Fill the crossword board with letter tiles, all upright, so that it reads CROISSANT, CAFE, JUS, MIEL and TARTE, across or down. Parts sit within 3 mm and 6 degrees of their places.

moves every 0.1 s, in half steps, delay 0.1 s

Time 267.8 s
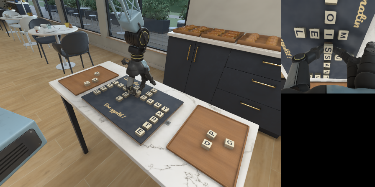C536 R497605407500600500566501576027t500474676i530619662m500524678r470613667e456439360

R498512498
R500506500t500499500m500501500
Rt500498500m500501500
Rt500496500m500503500
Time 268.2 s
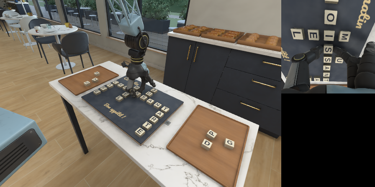C536 R497608407500600500566500576029t500473676i530619662m500526678r470613667e457440362

Rt500494500m500504500
Rt500494500
Rt500495500
R500496500
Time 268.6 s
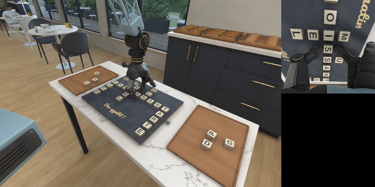C536 R497608407500600500566500576037t500469676i530619662m500529678r470613667e457441362

R500490500
R498480500500504500500t500501500i500502498r500505496
R496468499500508500500i500504497r500507494
R491452497500518500500t500498500i500505496m500504500r500506495
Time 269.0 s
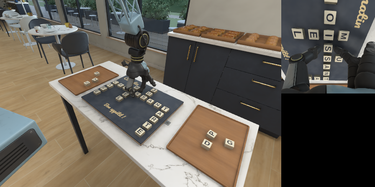C536 R497606407500600500566500575040t500466676i530619662m500529678r470613667e456439361

R487434494500532500500t500494500m500508500
R479420493500550500500t500490500i500503497m500511500r500505496
R470414491500566500500t500488500i500502498m500512500
R468418491498570500500t500488500i500503497m500512500r500505496
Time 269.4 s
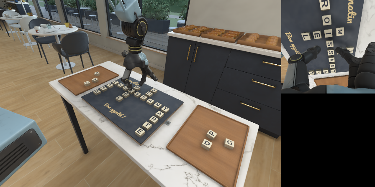C536 R494593406500600501582499557050t500463676i530622659m500536679r470615665e447431356

R472428493498564500500t500488500i500504496m500511500r500505496
R481448495500550500500r500505496
R487466496500532502500r500505495
R493482497498516502500i500505496r500504496
